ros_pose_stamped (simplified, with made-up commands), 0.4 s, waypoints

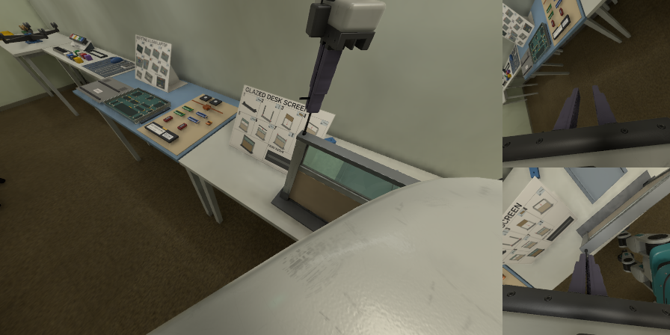R 372 -314 392, 1 0 -100, -91 41 -1, 4. L 440 376 358, 64 -12 -76, -76 -20 -62, 27. Base. Head -28 50. Camera 138 -36 583, 57 -30 -77, -47 -88 0
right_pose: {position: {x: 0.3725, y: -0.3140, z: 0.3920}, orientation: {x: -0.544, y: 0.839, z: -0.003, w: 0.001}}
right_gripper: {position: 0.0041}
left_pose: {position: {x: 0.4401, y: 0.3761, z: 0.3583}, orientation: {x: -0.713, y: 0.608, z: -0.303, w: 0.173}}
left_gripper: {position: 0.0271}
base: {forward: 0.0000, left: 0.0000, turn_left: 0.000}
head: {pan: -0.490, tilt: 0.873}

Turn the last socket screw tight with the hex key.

right_pose: {position: {x: 0.3731, y: -0.3144, z: 0.3983}, orientation: {x: -0.733, y: 0.680, z: -0.001, w: 0.001}}
right_gripper: {position: 0.0002}
left_pose: {position: {x: 0.4404, y: 0.3758, z: 0.3583}, orientation: {x: -0.713, y: 0.608, z: -0.303, w: 0.173}}
base: {forward: 0.0001, left: 0.0000, turn_left: 0.000}
head: {pan: -0.487, tilt: 0.873}
